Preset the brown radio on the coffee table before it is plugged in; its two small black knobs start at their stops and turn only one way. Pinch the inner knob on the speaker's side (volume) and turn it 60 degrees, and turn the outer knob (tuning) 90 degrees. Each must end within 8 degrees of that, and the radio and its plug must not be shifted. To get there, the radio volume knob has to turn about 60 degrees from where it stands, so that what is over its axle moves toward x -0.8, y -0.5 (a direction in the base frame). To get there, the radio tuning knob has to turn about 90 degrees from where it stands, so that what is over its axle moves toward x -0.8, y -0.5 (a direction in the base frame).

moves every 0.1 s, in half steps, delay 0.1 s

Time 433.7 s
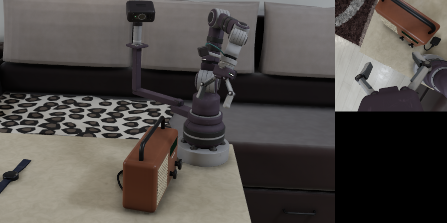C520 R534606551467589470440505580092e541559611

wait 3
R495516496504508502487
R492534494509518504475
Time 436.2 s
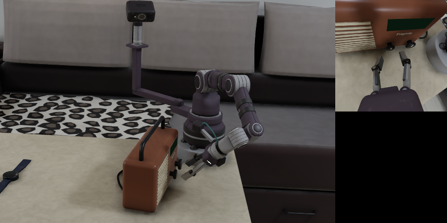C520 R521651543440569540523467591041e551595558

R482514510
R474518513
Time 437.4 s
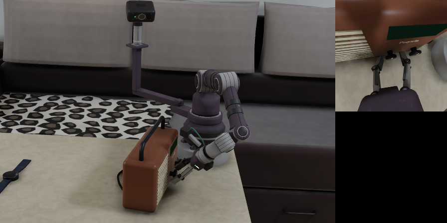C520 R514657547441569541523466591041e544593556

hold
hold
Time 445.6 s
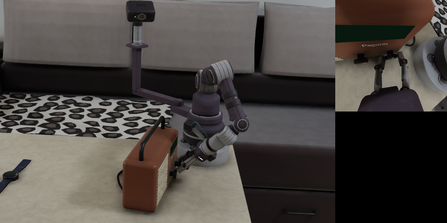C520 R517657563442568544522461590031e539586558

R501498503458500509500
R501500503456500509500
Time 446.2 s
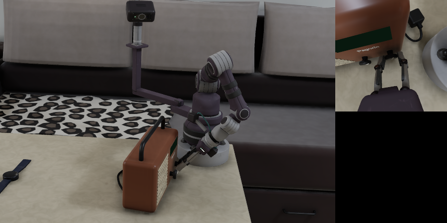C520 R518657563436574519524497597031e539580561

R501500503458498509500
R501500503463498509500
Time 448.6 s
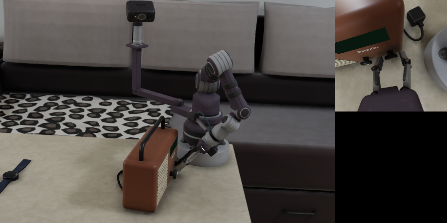C520 R518657563435574519525497597042e538581561

R502500496543500489500
R500500496543500489500
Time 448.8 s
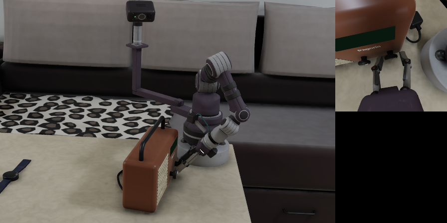C520 R518657563438573528524484596042e538582560

R499502497543500489500
R499502497535500490500
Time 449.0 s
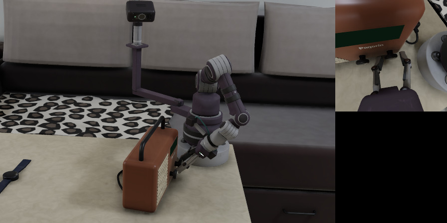C520 R518657563440571537524472593042e538583559

R501502498527500493500
R501500498
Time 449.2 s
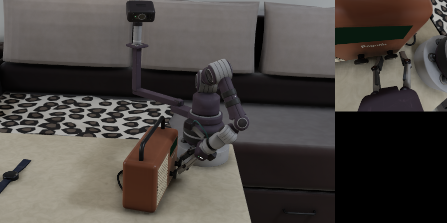C520 R517657563442568545523460589042e539586558

hold
hold
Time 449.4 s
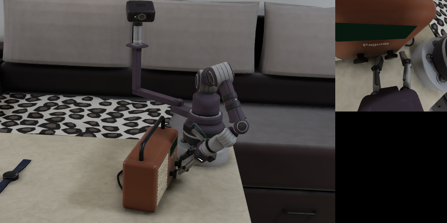C520 R518657562443566549522455586042e540588557

R500500500500498500480
hold
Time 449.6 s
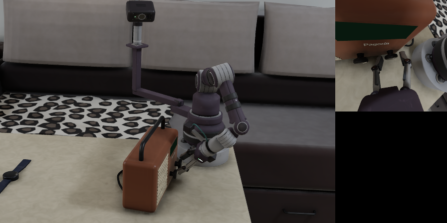C520 R518657562444566550522454586042e540588557

R500500500500500500500
hold
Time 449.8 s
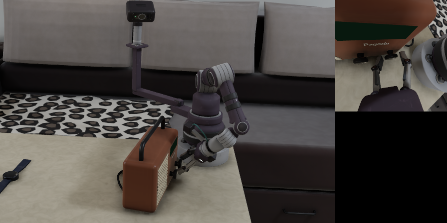C520 R518657562443566549521454586042e540588557

hold
hold
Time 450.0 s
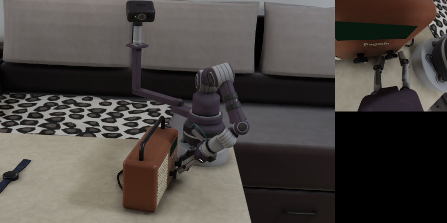C520 R518657562443566549522454586032e540588557

hold
hold
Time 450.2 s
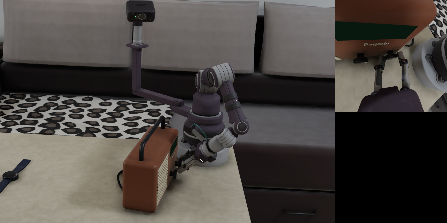C520 R518657562443566549522454586031e540588557

hold
R500500500492500503500
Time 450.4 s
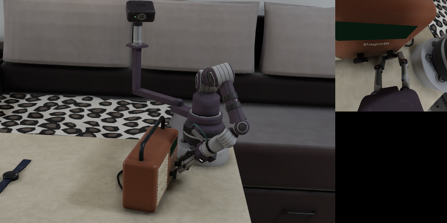C520 R518657562443566549522454586031e540588557

R499500502482500505500
R499500502473500507500
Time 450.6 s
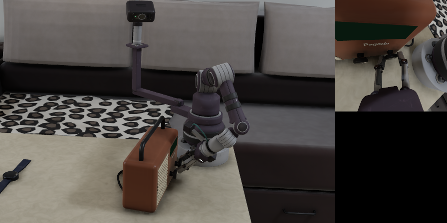C520 R518657562443566549522455587031e540588557

R499500502464500508500
R501500503458500509500
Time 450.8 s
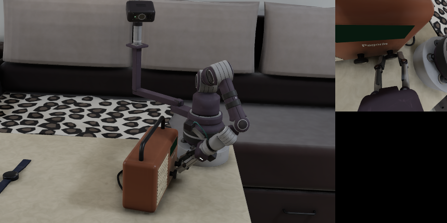C520 R518657563442568544523461589031e539586558

R501500503456500509500
R501500503456498509500
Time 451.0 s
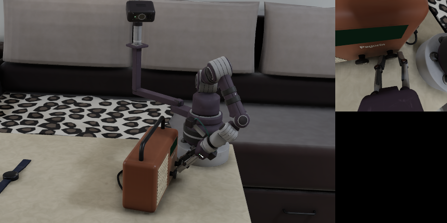C520 R518657563440571537524472593031e538583559

R501500503458498509500
R501500503458498509500
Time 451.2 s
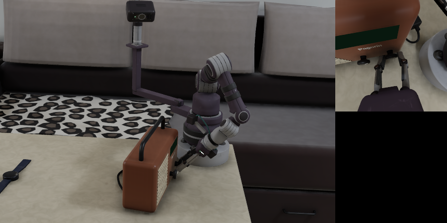C520 R518657563438573528525485596031e538581560

R501500503457498511500e508498502
R499500502456498510500
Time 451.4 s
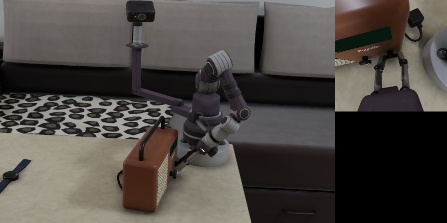C520 R518657563436574519525497597031e538580561

R499500502458498509500
R499500502463498509500
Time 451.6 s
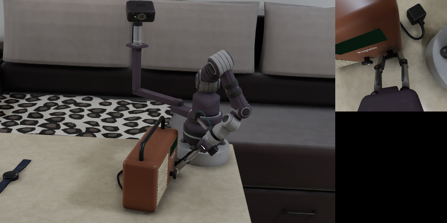C520 R518657563433574510525510596031e539580561

R499500502470498508500
R500500500480498506500
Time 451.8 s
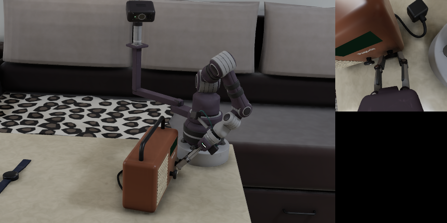C520 R518657564431573501524521595031e541581561

hold
hold
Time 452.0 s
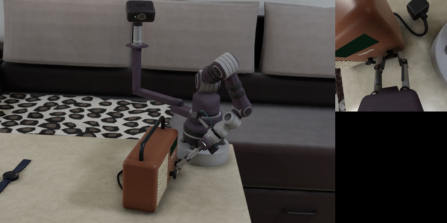C520 R518657564430571496524528593031e543582560

hold
hold
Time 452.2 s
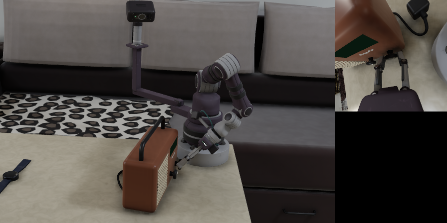C520 R518657564430571495524530592031e543582560

R500500500500498500511
hold
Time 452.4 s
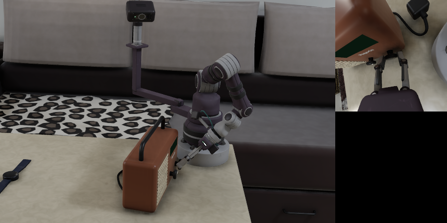C520 R518657564430571495524530592031e543582560

hold
hold
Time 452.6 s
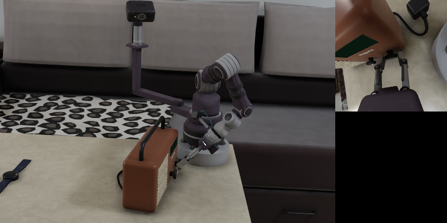C520 R518657564430571495524530592032e543582560

hold
hold
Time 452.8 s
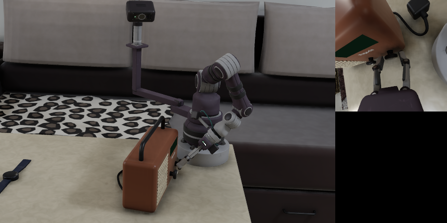C520 R518657564430571495523530592042e543582560

R500498500
R507490499
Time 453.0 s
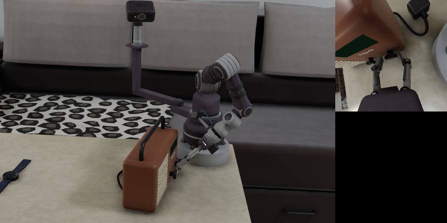C520 R518657564430571494523530593042e543582560

R520480496
R536464494
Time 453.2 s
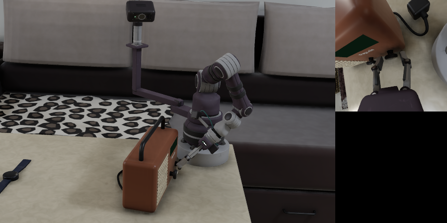C520 R518656564430571494523530593042e543582561

R547452493500500500517
R554444492
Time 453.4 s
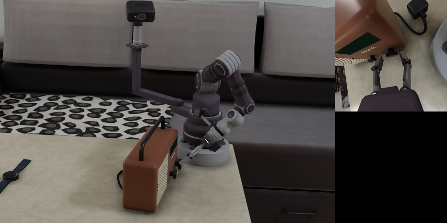C520 R521654563430571494523530593042e544580562

R554442492500500500538
R550446492
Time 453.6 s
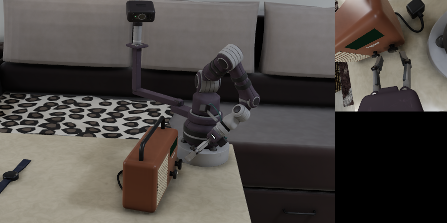C520 R526648562430571494523530593045e546574567

R540454494
R526468496
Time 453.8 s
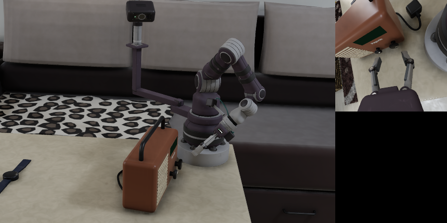C520 R529645562430571494523530593056e547573568

hold
hold
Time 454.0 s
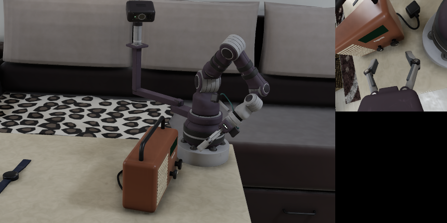C520 R532642561430571494523530593073e547571570

hold
hold
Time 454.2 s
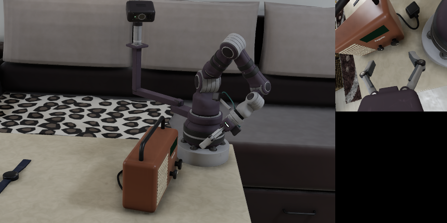C520 R532641561430571494523530593080e548571571

hold
hold
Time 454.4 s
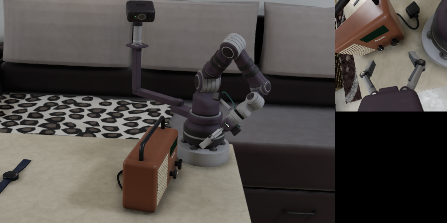C520 R532641561430571494523530593080e548571571

hold
hold
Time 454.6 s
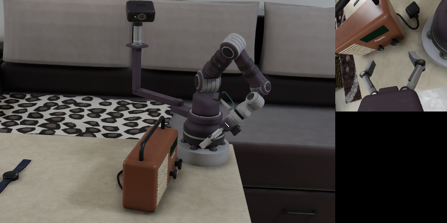C520 R532641561430571494523530593080e548571571

hold
hold
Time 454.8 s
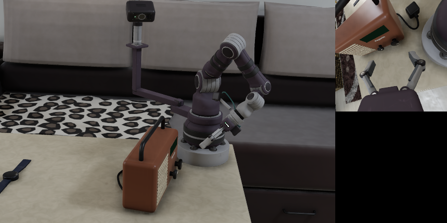C520 R532641561430571494523530593080e548571571

hold
hold
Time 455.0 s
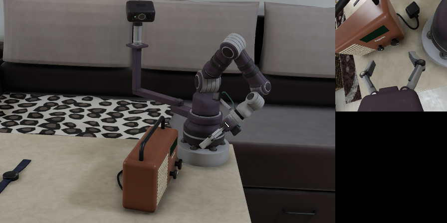C520 R532641561430571494523530593080e548571571

hold
hold
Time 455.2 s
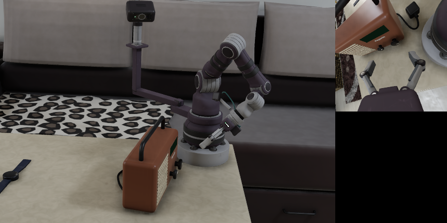C520 R532641561430571494523530593080e548571571

hold
hold
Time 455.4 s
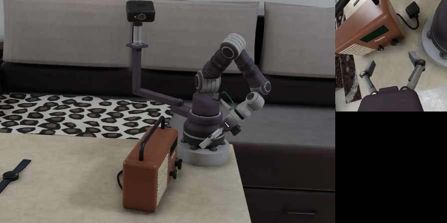C520 R532641561430571494523530593080e548571571

hold
hold
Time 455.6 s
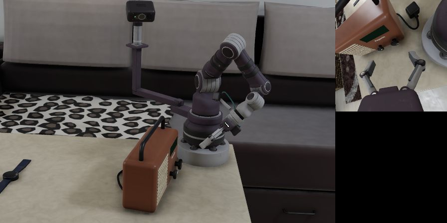C520 R532641561430571494523530593080e548571571

done
